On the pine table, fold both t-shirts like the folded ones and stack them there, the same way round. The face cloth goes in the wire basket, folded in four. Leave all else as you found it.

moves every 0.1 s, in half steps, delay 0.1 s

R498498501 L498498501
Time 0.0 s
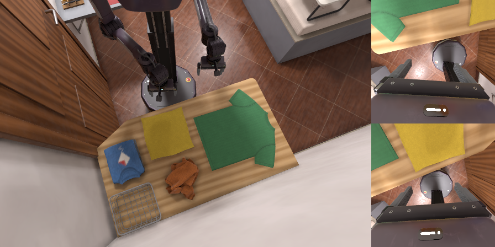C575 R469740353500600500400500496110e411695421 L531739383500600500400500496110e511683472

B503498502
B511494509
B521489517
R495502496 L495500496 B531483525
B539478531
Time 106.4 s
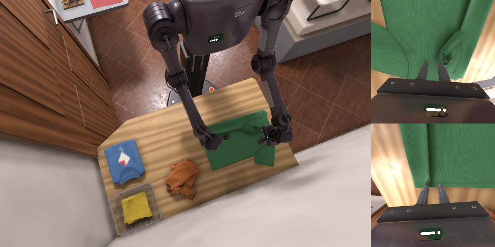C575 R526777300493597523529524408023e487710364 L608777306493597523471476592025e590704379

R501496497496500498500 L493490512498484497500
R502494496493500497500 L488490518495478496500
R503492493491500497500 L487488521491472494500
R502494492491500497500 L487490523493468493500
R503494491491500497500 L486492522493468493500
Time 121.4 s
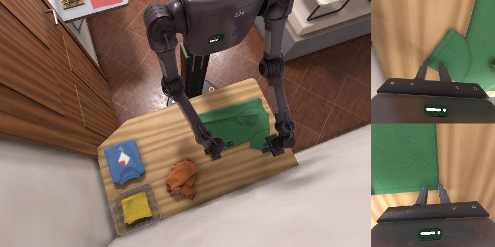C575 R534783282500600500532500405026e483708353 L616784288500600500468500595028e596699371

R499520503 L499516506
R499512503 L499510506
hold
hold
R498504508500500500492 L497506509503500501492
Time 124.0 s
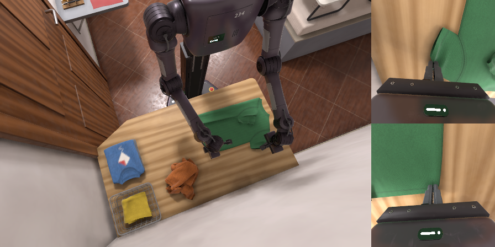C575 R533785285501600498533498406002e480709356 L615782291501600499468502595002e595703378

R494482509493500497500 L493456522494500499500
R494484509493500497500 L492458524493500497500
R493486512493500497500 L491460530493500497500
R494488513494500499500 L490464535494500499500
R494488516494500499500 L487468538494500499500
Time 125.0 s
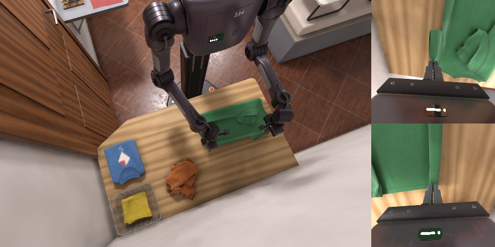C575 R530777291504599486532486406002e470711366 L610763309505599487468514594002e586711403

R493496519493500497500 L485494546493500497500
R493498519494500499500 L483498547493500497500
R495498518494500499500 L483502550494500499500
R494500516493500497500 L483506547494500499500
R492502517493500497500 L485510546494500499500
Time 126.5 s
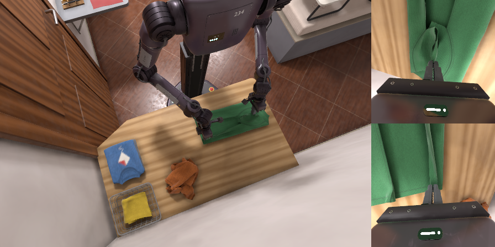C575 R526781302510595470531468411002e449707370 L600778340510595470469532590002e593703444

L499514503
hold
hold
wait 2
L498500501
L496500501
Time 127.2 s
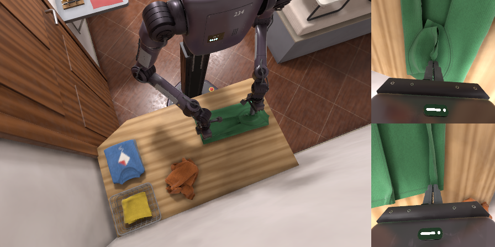C575 R526783303511594468531466411002e448706370 L600782340511594468470534589002e594703444

hold
hold
hold
R497500507508500502500 L497498509507500503500
R496500512518500505500 L494496516516500506500
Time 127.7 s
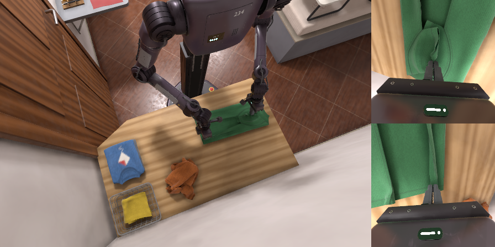C575 R526783303511594469531467411002e448706370 L599782340511595469470533589002e595703444

R494500513520500508500 L493496519522500507500
R494500513520500508500 L495496518522500507500
R497498509 L496498512
R498498504504500502500
hold
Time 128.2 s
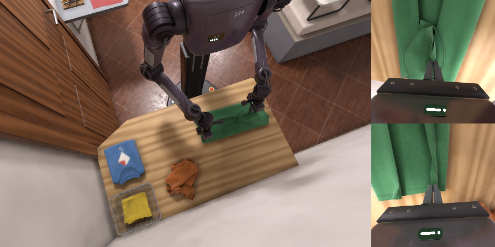C575 R525783305506598483532482407002e457709374 L598781344506598483468518593002e587705440

hold
hold
R498500501500500500520 L498500501501500502520
hold
hold
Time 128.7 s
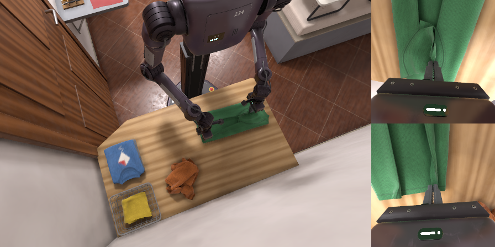C575 R525783305505598484532483407002e458710374 L598782344505599484468517593002e587706440

R499498503
hold
hold
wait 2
R499500503 L498498504
R497502509 L497500509
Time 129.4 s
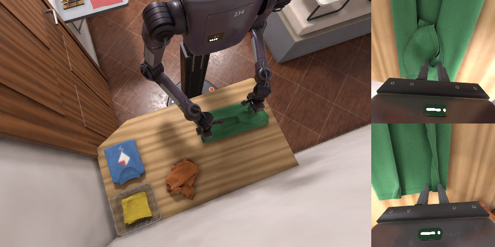C575 R525783305505599484532483407022e458710374 L598782344505599484468517593022e587706440

R494502516 L495502518
R492502524 L492502524
R488500529 L490502528
R488500532 L488500529
R490498528 L488498529
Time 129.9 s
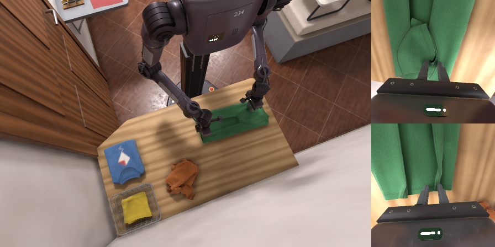C575 R524783310505598484532483407022e454709376 L596782349505599484468517593022e587704444

R492496527 L490494528
R492486524 L492486524e498488523
R491472523 L493472522e494486523
R492466517 L493468519e494488521
R495480511 L495480511e497494509
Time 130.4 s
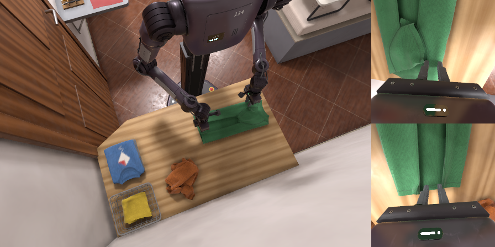C575 R521780317505598483532483407022e449707380 L594779356505599484468517593022e588700451

Le498500501
hold
hold
hold
Le531498496
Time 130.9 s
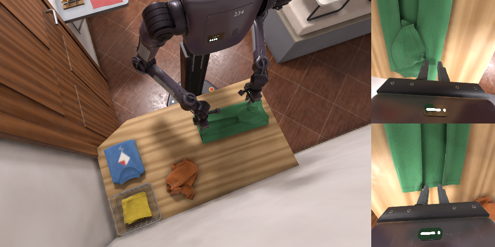C575 R521778318505599484532483407022e448706382 L593776357505599484468517593022e587699453

Le556496494
Le558494490
Le556494487
L498500501500500500500e558494483
Le559492480
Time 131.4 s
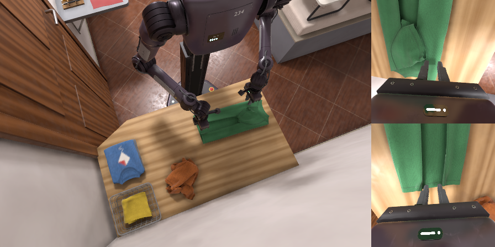C575 R521778318505598484532483407022e448706382 L593776357505598484468517593022e600697451

Le560490475
Le559486470
Le560484467
Le559482463
Le557480460
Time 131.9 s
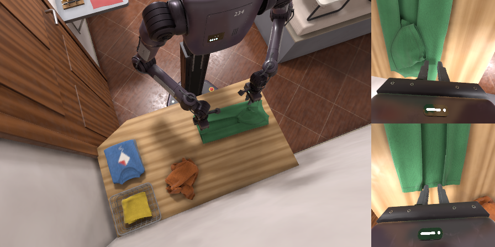C575 R521778318505598484532483407022e448706382 L593776357505598484468517593022e618694444

Le556478458
Le552476456
L498498501e547476455
R502498503502504499540 L501496502500500500511e534480465
R507494507502510499540 L506494501e516488484
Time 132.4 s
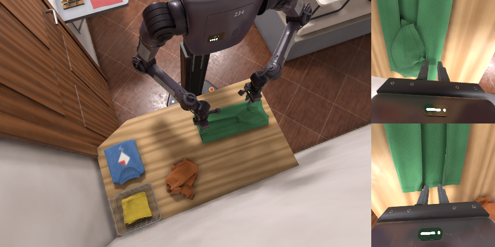C575 R521778318505598484532483407022e448706382 L593776357505598484468517593022e633687432

R513490513504518499540 L509490503e505492497
R518488517506526498540 L514484503503500501500
R525490519507530500540 L516482499
R525490519507532500540 L517484496
R524490518507532500540 L517484496500498500500
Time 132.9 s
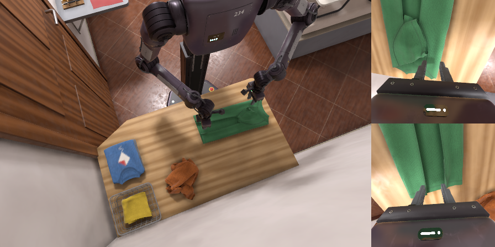C575 R525775322503599487514487402048e453708383 L597773357505599485468516593033e636685430

R525490519507532500540 L517484496503498501500
R525492519507532500528 L516484494
R524494518507532500500 L516486492
R524496518507532500500 L517486493
R525496519506532498500 L518486491
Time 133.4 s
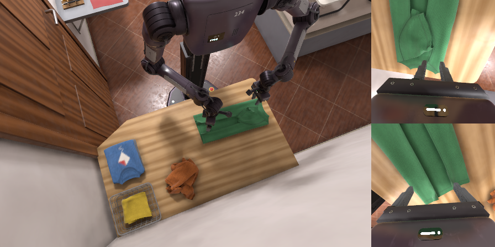C575 R533773326500600494483494402104e459710382 L602769355505599486467515593033e637684429

R524496518506532498500 L517488489501500502500
R525498517506532498500 L514490488e506496484
R525500517504532499500 L514490488e510492486
R525500517502532499500 L517488486499500503500
R524502518500532500500 L516490484498500504500
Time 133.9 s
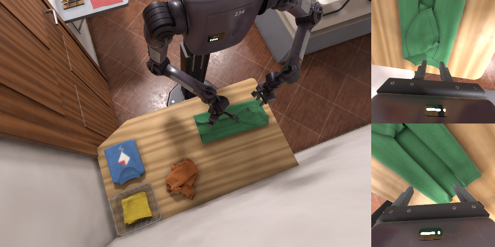C575 R540773331500600500453500412104e465711381 L607766352504599487467514593033e639682427

R525502517500532500500 L516490484496500505500
R525504517500532500500 L517490482496500505500
R527504516500532500500 L517492479496502505500
R525506517500532500500 L518492476
R525506517499532498500 L517490475498500504500
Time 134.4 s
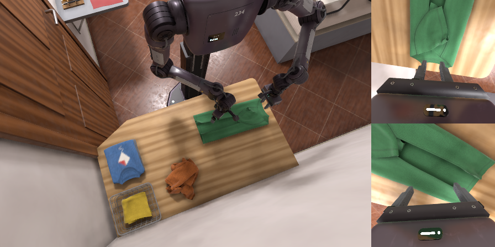C575 R548774335499600500428500431104e470711378 L612764346499599484467515593033e641680426

R527508516499532498500 L517492475496500505500
R528510517500532500500 L518492473496500505500
R527510516500532500500 L519492471496500505500
R527512516501532497500 L518494469
R523512513501528497500 L516494473497502502500
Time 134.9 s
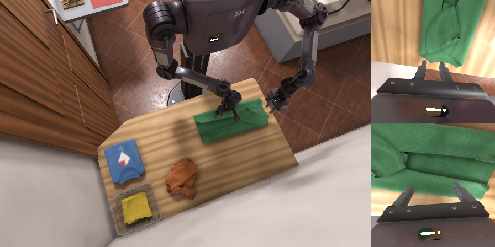C575 R556777340499600500410499457104e476712376 L618762339495598481466516593033e642680423

R517508511500522500500 L511496481497502502500
R510504508500514500500 L507496488
hold
L497498499500500500500
hold
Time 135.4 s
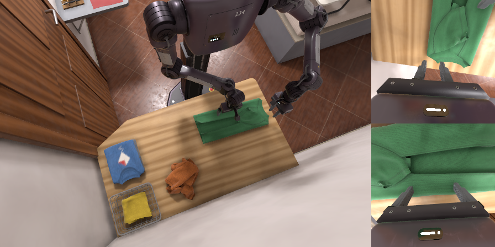C575 R561779342500600500404500473104e481711377 L621762334493598479467517593033e642681420

hold
hold
R498512501
R498524501
R498528501
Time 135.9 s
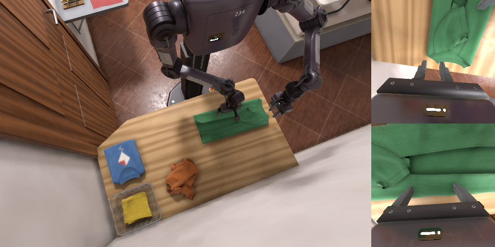C575 R561781342500600500404500473104e481711378 L621762333493598479467517593033e642681420

R497526502
R497516502
hold
hold
hold
R493500497500494500500
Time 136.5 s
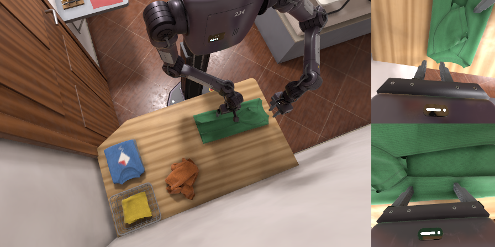C575 R561785342500600500404500473104e483711380 L621762334493598479467517593033e642681420

R489500495500488500500
R485502488500480500500
R481502486500476500500
R477500484500474500500
R478500486500472500500
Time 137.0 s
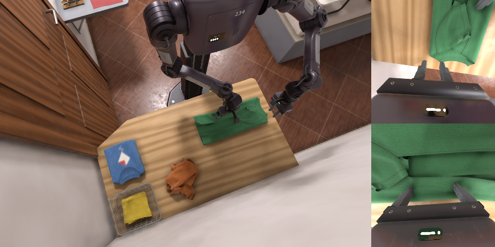C575 R559785340500600500408500460104e481711379 L621762334493598479467517593033e642681420

R480502484500472500500
R482502483498472501500
R482500483498472501500
R481500482500474500500
R482502481500474500500
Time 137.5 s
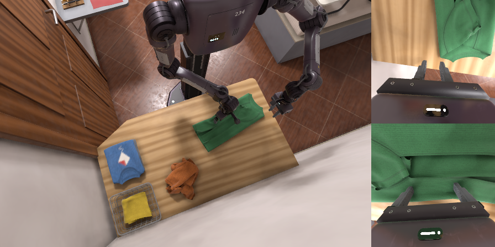C575 R554785335500600500422500438104e477711378 L621762334493598479467517593033e642681420

R483502482500472500500
R483500482500472500500
R483500482500474500500
R485502481500474500500
R488502482500472500500
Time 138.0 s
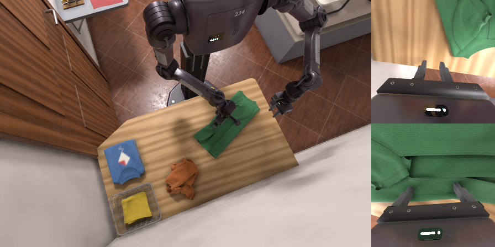C575 R551785330500600500439500420104e475712377 L621762334493598479467517593033e642681420

R488500482500472500500
R487500480498472501500
R488500479498472501500
R489502481500472500500
R489502483500474500500
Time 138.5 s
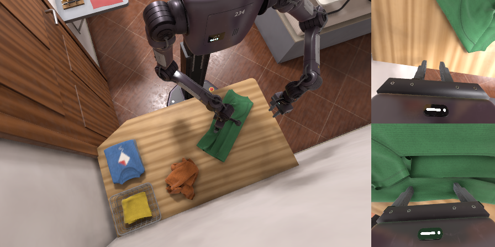C575 R548785325500600500462500407104e475712375 L621762333493598479467517593033e642681420

R492500484500474500500
R491500482500474500500
R492500481499472498500
R492500481499472498500
R493500483500474500500
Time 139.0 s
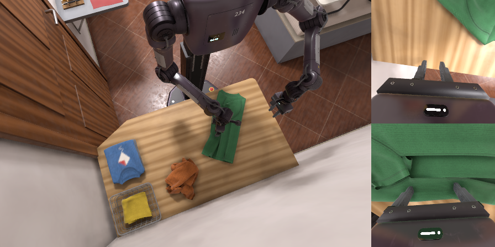C575 R546785320500600500487500401104e475712373 L621762334493598479467517593033e642681420

R494502484500474500500
R496500483500474500500
R496500483500472500500
R496502483500472500500
R496500483500474500500
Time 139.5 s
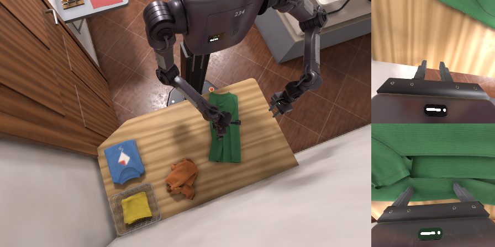C575 R546785316500600500512500401104e476711369 L621762334493598479467517593033e642681420

R497500485500474500500
R498500489500478500500
R498500494500486500500
R498500497500492500500
hold
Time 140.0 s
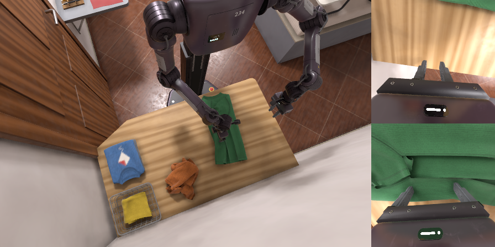C575 R545785312500600500533500406104e477711366 L621762333493598479467517593033e642681420

hold
R497500499499508498500
R494500499499514498500
R493502500500514500500
R493500500500514500500
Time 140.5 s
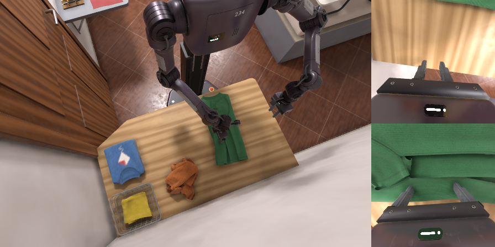C575 R545785312500600500530500404104e477711366 L621762334493598479467517593033e642681420

R493500500500516500500
R493502500500514500500
R496500501500510500500
hold
hold
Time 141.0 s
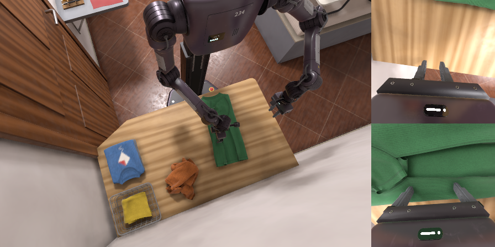C575 R544785311500600500518500402104e477711367 L621762334493598479467517593033e642681420

R498486497
R499472491
R501466490
R501468490
R501478494
